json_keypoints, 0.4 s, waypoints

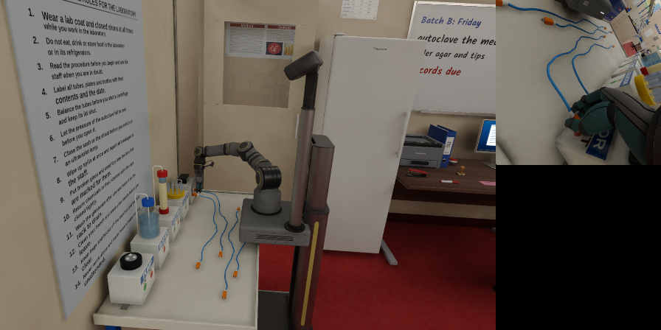R 445 -308 54, 16 -18 -97, -14 97 -20, 10, tips 18 32 104, 23 54 107, 5 55 108. Base. Camera 123 1341 813, 2 -94 -34, -100 -4 5
{"arm": {"points": [426.7, -286.9, 170.6, 447.6, -322.9, 57.1, 443.3, -294.0, 51.1], "thumb": [18.3, 32.0, 104.4], "index": [22.8, 53.7, 106.7], "middle": [5.3, 55.1, 107.5]}, "base": [0.0, 0.0, 0.000]}

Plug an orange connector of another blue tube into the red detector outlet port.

{"arm": {"points": [422.6, -285.3, 169.2, 445.0, -330.1, 57.5, 438.2, -283.3, 47.8], "thumb": [14.9, 18.2, 103.7], "index": [21.4, 63.0, 105.7], "middle": [4.8, 63.6, 105.6]}, "base": [0.1, 0.0, 0.000]}
